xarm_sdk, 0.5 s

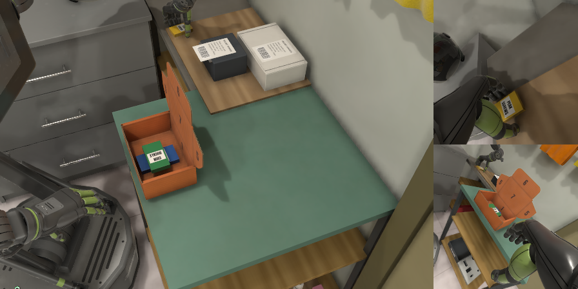R 324 -245 901, 10 19 -98, 48 85 21, 70, tips 15 4 125, 21 89 126, 4 89 125, -13 90 122, -27 91 109. L 366 592 784, 0 0 -100, 60 -80 0, 64, tips 15 -8 124, 21 -86 125, 4 -86 125, -13 -87 121, -27 -88 109. Base. Camera 699 -680 1728, -11 63 -77, 99 16 -1
right.set_servo_cartesian([323.5, -245.4, 900.8, 167.9, -0.3, 150.9])
right.set_gripper_position(620)
right.move_thumb(15.2, 4.3, 124.6)
right.move_index(21.4, 89.5, 125.6)
right.move_middle(3.6, 89.0, 125.3)
right.move_ring(-12.8, 89.8, 121.7)
right.move_little(-27.4, 91.1, 108.6)
left.set_servo_cartesian([366.3, 591.7, 783.9, -180.0, 0.0, 36.8])
left.set_gripper_position(565)
left.move_thumb(15.1, -7.6, 124.3)
left.move_index(20.9, -86.5, 125.0)
left.move_middle(3.8, -86.3, 124.6)
left.move_ring(-12.6, -86.6, 121.4)
left.move_little(-27.2, -88.4, 109.4)
base.move(0.0, 0.0, 0.0)

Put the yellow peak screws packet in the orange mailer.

right.set_servo_cartesian([323.2, -245.7, 900.7, 167.9, -0.3, 150.9])
right.move_thumb(15.3, 5.0, 124.9)
right.move_index(21.4, 89.7, 125.6)
right.move_ring(-12.7, 89.5, 121.3)
right.move_little(-27.4, 91.1, 108.8)
left.set_servo_cartesian([366.4, 591.5, 782.0, -180.1, 0.1, 36.8])
left.set_gripper_position(471)
left.move_thumb(15.1, -12.6, 124.3)
left.move_index(20.9, -80.5, 125.0)
left.move_middle(3.8, -81.4, 125.6)
left.move_ring(-12.6, -81.6, 121.3)
left.move_little(-27.2, -85.5, 109.4)
